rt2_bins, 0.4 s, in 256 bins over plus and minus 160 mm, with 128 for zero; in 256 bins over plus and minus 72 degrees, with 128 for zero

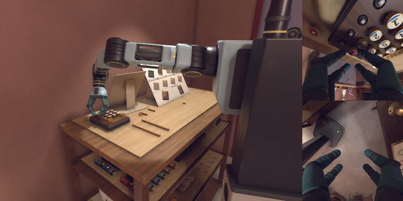R 382 -237 218, -12 -9 -99, 58 -81 0, 49, tips 19 -32 131, 19 32 131, -19 32 131, -19 -32 131. L 140 681 68, -44 -9 -89, 20 -98 0, 24, tips 19 19 130, 19 -21 131, -19 -12 131, -19 13 131. Base. Camera -598 250 418, 92 20 -33, 21 -98 0

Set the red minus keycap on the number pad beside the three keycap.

0 128 128 128 128 128 128 145 128 128 128 128 128 128 128 128 128 128 128 128 127 137 140 128 128 128 176 128 129 128 128 131 128 128 127 128 128 129 128 128 128 128
